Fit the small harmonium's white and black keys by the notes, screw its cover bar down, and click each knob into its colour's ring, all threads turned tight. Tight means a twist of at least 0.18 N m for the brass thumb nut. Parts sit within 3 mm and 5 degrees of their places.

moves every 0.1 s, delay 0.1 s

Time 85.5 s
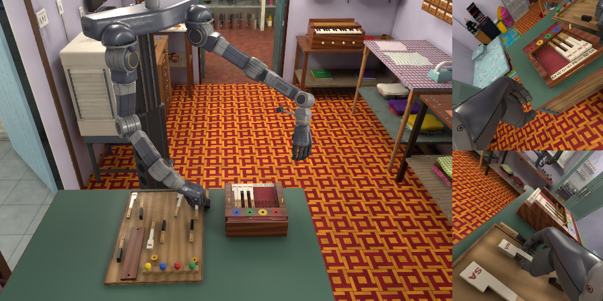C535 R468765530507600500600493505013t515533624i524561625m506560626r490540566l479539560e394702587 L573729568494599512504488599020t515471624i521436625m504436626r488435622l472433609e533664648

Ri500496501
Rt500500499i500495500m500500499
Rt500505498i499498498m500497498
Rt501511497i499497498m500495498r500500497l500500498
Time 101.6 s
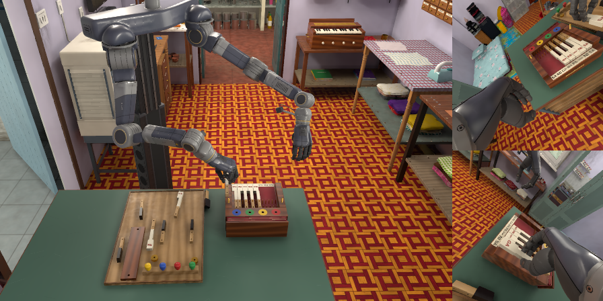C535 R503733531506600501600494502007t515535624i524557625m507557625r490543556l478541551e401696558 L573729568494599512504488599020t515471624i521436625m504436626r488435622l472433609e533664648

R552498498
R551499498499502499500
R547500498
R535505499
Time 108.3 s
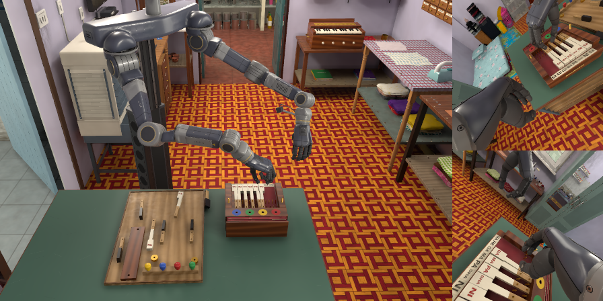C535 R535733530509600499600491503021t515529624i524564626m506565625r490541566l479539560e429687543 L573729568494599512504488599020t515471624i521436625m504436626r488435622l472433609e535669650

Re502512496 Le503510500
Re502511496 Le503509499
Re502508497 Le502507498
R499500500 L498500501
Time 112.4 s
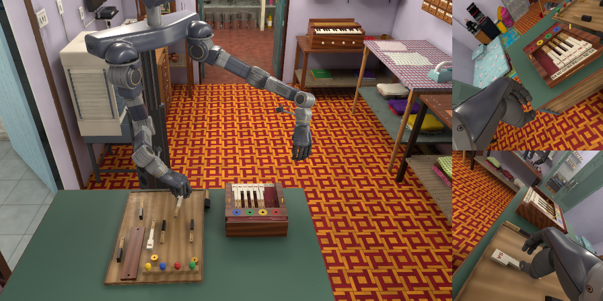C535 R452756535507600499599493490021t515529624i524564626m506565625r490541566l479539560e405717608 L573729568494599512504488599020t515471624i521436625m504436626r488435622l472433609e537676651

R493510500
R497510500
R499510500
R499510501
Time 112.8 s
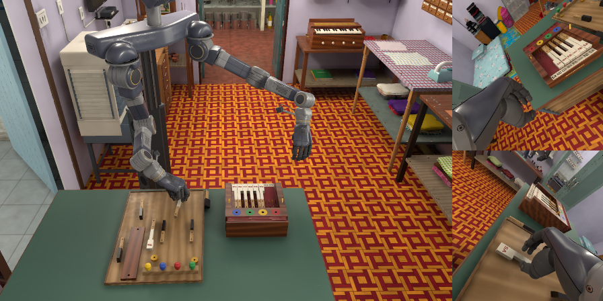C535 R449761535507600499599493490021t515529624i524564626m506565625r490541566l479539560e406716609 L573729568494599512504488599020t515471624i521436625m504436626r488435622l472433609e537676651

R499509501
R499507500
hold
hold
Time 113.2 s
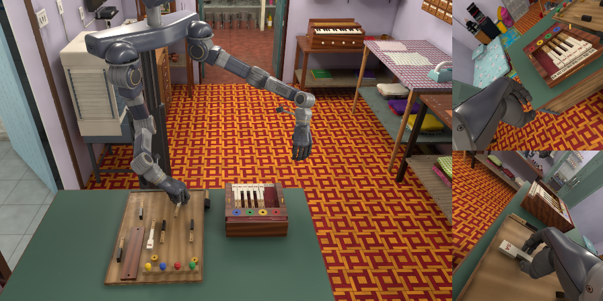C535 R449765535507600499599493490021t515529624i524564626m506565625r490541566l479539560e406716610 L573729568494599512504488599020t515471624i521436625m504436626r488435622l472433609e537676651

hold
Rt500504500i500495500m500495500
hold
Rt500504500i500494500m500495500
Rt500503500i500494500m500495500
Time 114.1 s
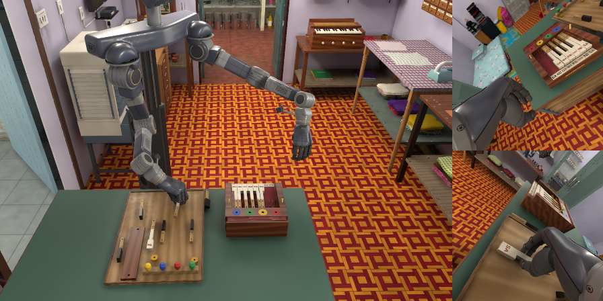C535 R449764535507600499599493490010t515531625i524556626m506556626r490541566l479539560e406716610 L573729568494599512504488599020t515471624i521436625m504436626r488435622l472433609e537676651

Rt501514496i498494498m500497497r500500497l500500497
Rm500495498l501500497
R499499500i499494498r500500497l501501497
R499497500t502511497r500500497
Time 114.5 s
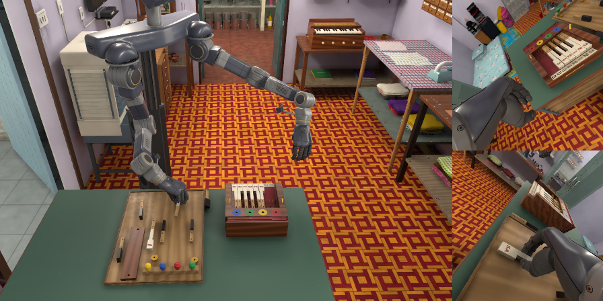C535 R449765535507600499599493490008t515534624i523556626m507557625r490540563l479539557e406716610 L573729568494599512504488599020t515471624i521436625m504436626r488435622l472433609e537676651

R499492500l500500498
R499486501m499495497r500500497l500500498
R503479501e500501496
R509471500501500500500r500501497l500501498e497503491
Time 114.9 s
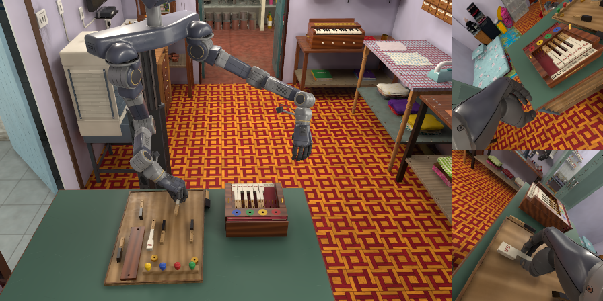C535 R450760535507600499599493490008t515534624i524556626m506557625r490540559l479540554e406716610 L573729568494599512504488599020t515471624i521436625m504436626r488435622l472433609e537676651

R519468499
R533471498501499500500
R542474499502498500500r499501499l500501499
R544475499
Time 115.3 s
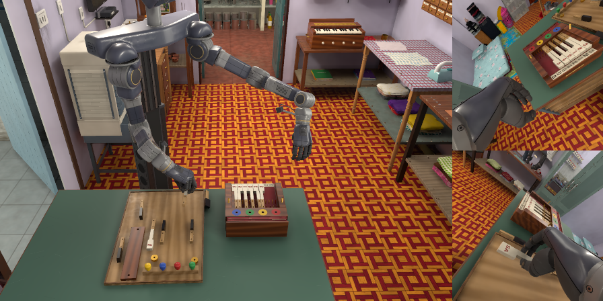C535 R461747535507600501599493491008t515534624i524556626m506557625r490541557l479541552e402718602 L573729568494599512504488599020t515471624i521436625m504436626r488435622l472433609e537676651

R545477499501499499500
R547479499502499499500r500501499
R548482499502499499500
R549484499502499499500
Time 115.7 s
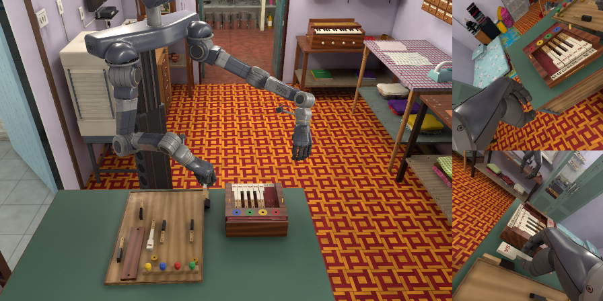C535 R481738533506600503600494493008t515534624i524556626m506557625r490542556l478541551e393718574 L573729568494599512504488599020t515471624i521436625m504436626r488435622l472433609e537676651

R551487499502499498500
R552490498501499498500
R552493499501499499500
R552496499502499499500
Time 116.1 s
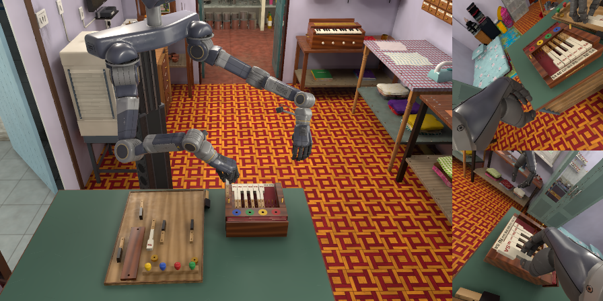C535 R507733532506600506600494495008t515534624i524556626m506557625r490543556l478541551e406708548 L573729568494599512504488599020t515471624i521436625m504436626r488435622l472433609e537676652

R551498498502498499500
R551499498
R552499498501499498500
R552499498502499498500
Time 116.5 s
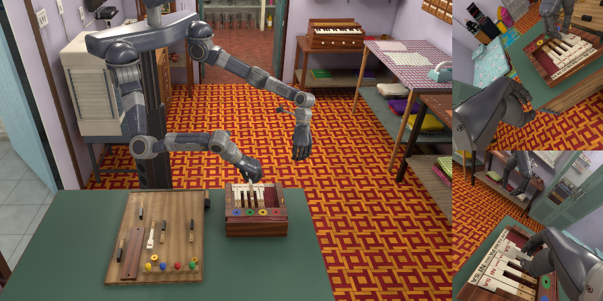C535 R526733531506599509600494497008t515534624i524556626m506557625r490543556l478541551e420700541 L573729568494599512504488599020t515471624i521436625m504436626r488435622l472433609e537676652

R546500498
R537504499501499499500
R525510500
R513514500
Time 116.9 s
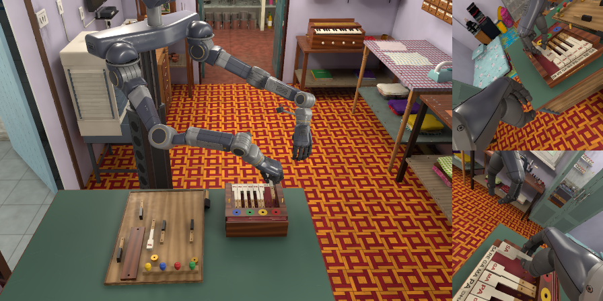C535 R545734530506599511600494499008t515534624i524556626m506557625r490543556l478541551e439688541 L573729568494599512504488599020t515471624i521436625m504436626r488435622l472433609e537676652

R505516499
R501516499500500499500
R499511500
R498505500m500496499
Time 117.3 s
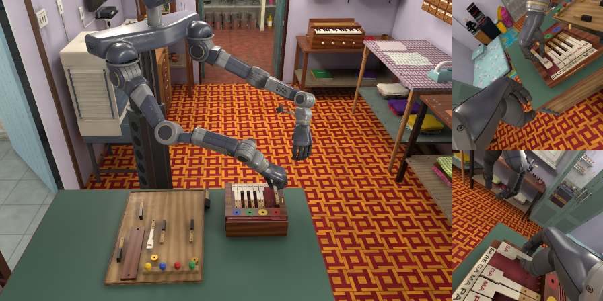C535 R548741530507599511600493499008t515534624i524556626m506557625r490543556l478541551e445686545 L573729568494599512504488599020t515471624i521436625m504436626r488435622l472433609e537676652

hold
R498499501
hold
hold
hold
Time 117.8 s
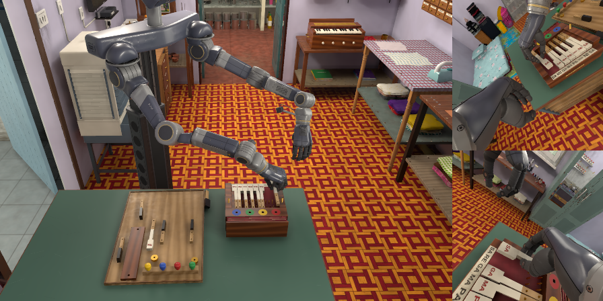C535 R548742530507599511600493499008t515534624i524556626m506557625r490543556l478541551e445686545 L573729568494599512504488599020t515471624i521436625m504436626r488435622l472433609e537676652

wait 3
R498500501500502500500
R499501501499503499500
R499501500499503499500
R499501500
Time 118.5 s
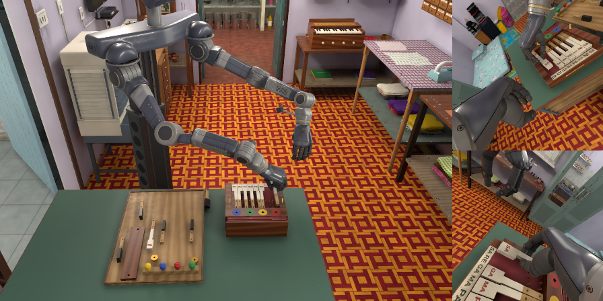C535 R549742530508599510600493497008t515534624i524556626m506557625r490543556l478541551e444687545 L573729568494599512504488599020t515471624i521436625m504436626r488435622l472433609e537676652

R498502500
R498502501
R498503501
R498504501
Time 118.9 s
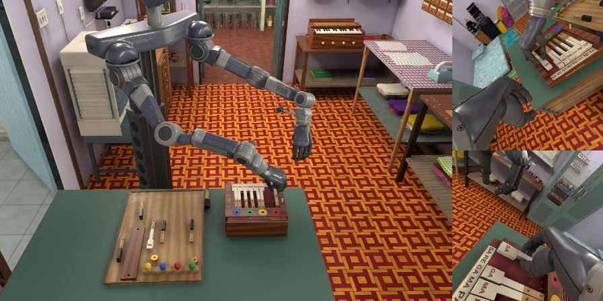C535 R549744530508599510600492495008t515534624i524556626m506557625r490543556l478541551e444688546 L573729568494599512504488599020t515471624i521436625m504436626r488435622l472433609e537676652

R498505501
R498504501
hold
hold
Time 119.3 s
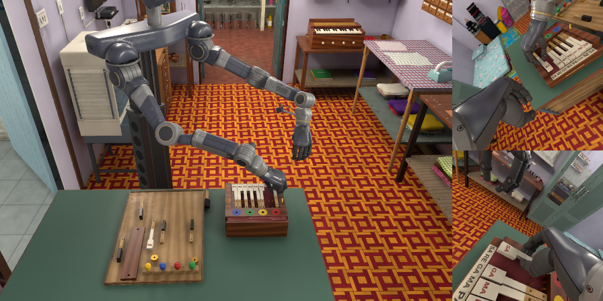C535 R549746530508599510600492495008t515534624i524556626m506557625r490543556l478541551e444688546 L573729568494599512504488599020t515471624i521436625m504436626r488435622l472433609e537676652

R498501500t501509497i499495498m500497498
Rt500503499i500498499m500499499
Rt500499500i500501500m500501500
R498499500t500498500i500503500m500502501
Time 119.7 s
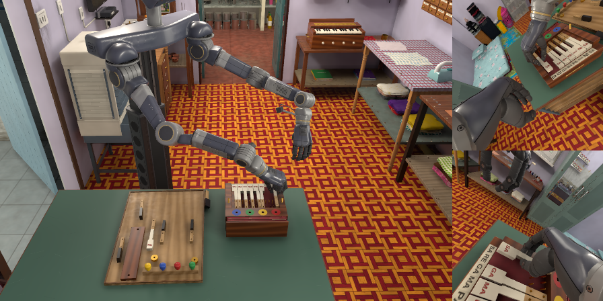C535 R549746530508599510600492496009t515533624i525556625m506557624r490543556l478541551e445688546 L573729568494599512504488599020t515471624i521436625m504436626r488435622l472433609e537676652

R498492500t500497500i500504500m500504501
R497483500500501500500t500496500i500505500m500505501e497495492
R495473500500503500500t500497500i500506500m500506500r500499502l500499502e493496488
R490468498500506500500t500499500i499505500m500504500r500498506l500498505
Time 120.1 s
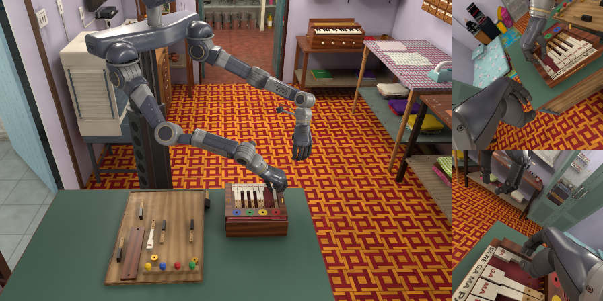C535 R549743530508599510600492495016t515530624i525560625m506560625r490543556l478541551e443687545 L573729568494599512504488599020t515471624i521436625m504436626r488435622l472433609e537676652

R478476494500514501500t500501500r500498506l500499504
R467487490500523502500r500500502
R460495487500529502500r500500502l501500502
R458498486500532502500r500500502
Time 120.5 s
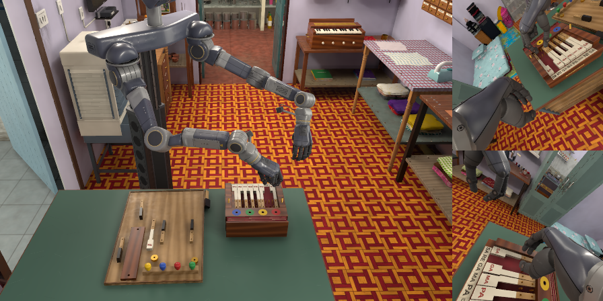C535 R540733527509599508596494474021t515529624i524565625m506564625r490541562l478540556e433692540 L573729568494599512504488599020t515471624i521436625m504436626r488435622l472433609e537676652

R458499486500532502500i500499500l500500502
R458499486500532502500r500500502l500500502
R458500486500532502500r500500502
R458501486500532502500r500500502
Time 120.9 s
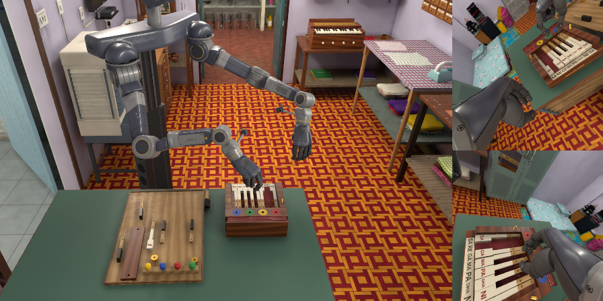C535 R522732521510599504574496432020t515529624i524564625m506564625r490541564l478540558e421702544 L573729568494599512504488599020t515471624i521436625m504436626r488435622l472433609e537676652

R458501485500532502500
R458501485500532503500l501499501e493506507
R458502485500532503500e495504504
R458503486500532503500
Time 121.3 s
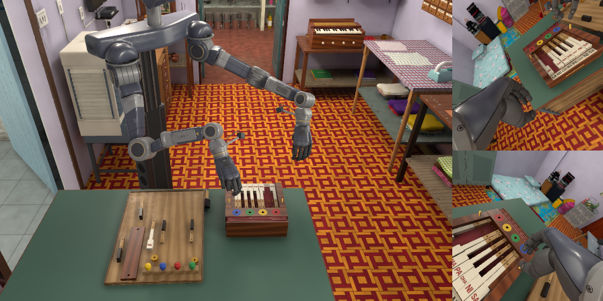C535 R502732514508600499528497404020t515529624i524564625m506564625r490541566l479539559e415708550 L573729568494599512504488599020t515471624i521436625m504436626r488435622l472433609e537676652

R458505486501531503500
R458506486501531503500
R458509486500532503500
R458511486500532502500
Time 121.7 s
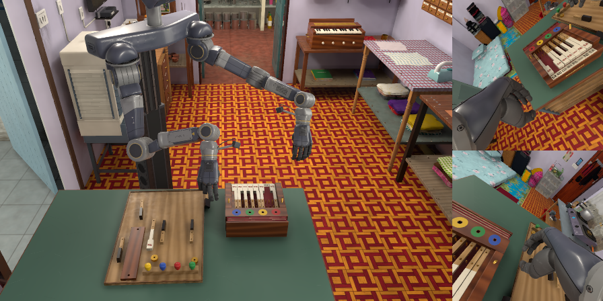C535 R486734509505600497486498401020t515529624i524564625m506564625r490541566l479539560e413709553 L573729568494599512504488599020t515471624i521436625m504436626r488435622l472433609e537676652

R458513486500532502500
R458515485500532503500
R458516485501531503500e499499497
R459516486501531502500e499498495
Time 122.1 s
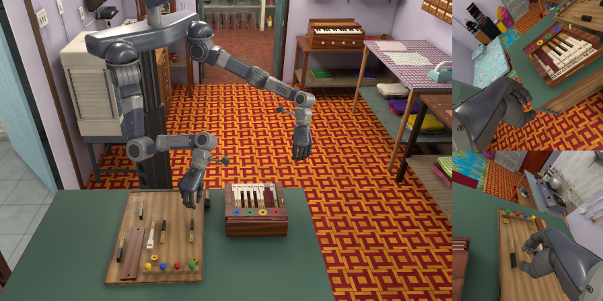C535 R467739503501600496441497419020t515529624i524564625m506564625r490541566l479539560e412711555 L573729568494599512504488599020t515471624i521436625m504436626r488435622l472433609e537676652

R459516485500532502500
R459516485500531502500
R460515486500530502500
R463514488500528502500e505497496
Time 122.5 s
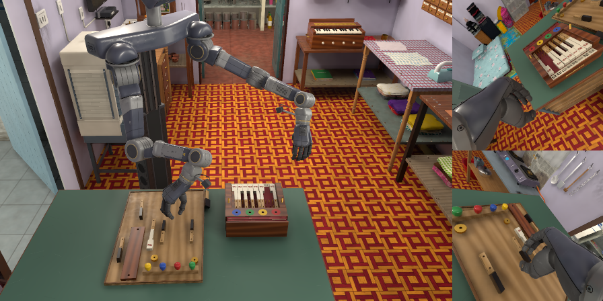C535 R447748496496600498408495460020t515529624i524564625m506564625r490541566l479539560e412710553 L573729568494599512504488599020t515471624i521436625m504436626r488435622l472433609e537676652

R470512490500523502500e507497498
R477508493500517501500e506497497
R485505495500511500500
R490503497500507500500
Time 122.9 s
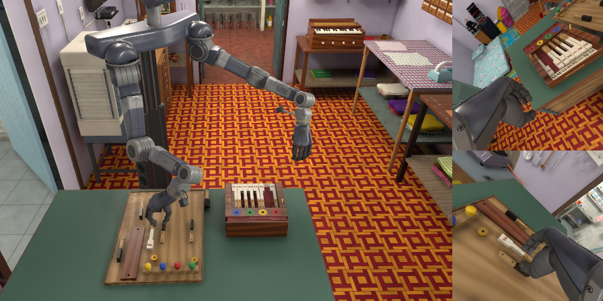C535 R435752492493600500401493491020t515529624i524564625m506564625r490541566l479539560e413709552 L573729568494599512504488599020t515471624i521436625m504436626r488435622l472433609e537676652

R494501499499504501500
R496501500500502501500
R498500500500501500500
hold
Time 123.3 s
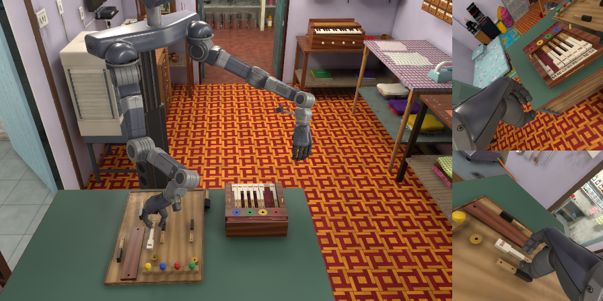C535 R432753491493600500400493497020t515529624i524564625m506564625r490541566l479539560e413709552 L573729568494599512504488599020t515471624i521436625m504436626r488435622l472433609e537676652

hold
hold
R494505499
R490510497
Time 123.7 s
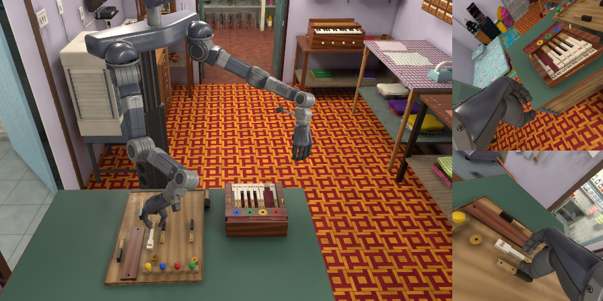C535 R432753491493600500400493497020t515529624i524564625m506564625r490541566l479539560e413709552 L573729568494599512504488599020t515471624i521436625m504436626r488435622l472433609e537676652

R489511497
R491511498
R494510499
R498509500
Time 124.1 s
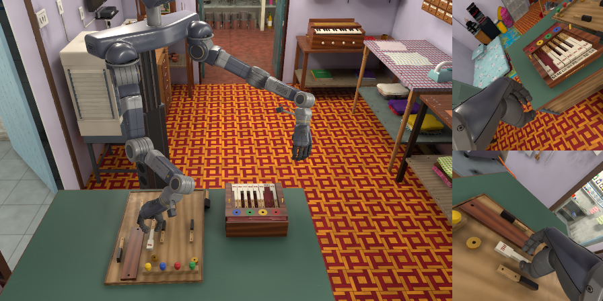C535 R428759490493600500400493497020t515529624i524564625m506564625r490541566l479539560e412710553 L573729568494599512504488599020t515471624i521436625m504436626r488435622l472433609e537676652

R499510501
R500510501
R500509501
R500506500
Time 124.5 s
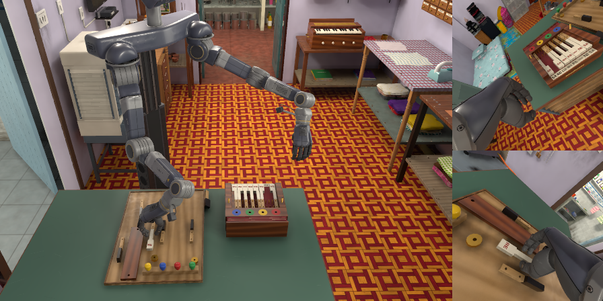C535 R428763490493600500400493497020t515529624i524564625m506564625r490541566l479539560e412710553 L573729568494599512504488599020t515471624i521436625m504436626r488435622l472433609e537676652

hold
R499500501
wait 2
Rt500504500i500496500m500496500
Ri500495500m500495500
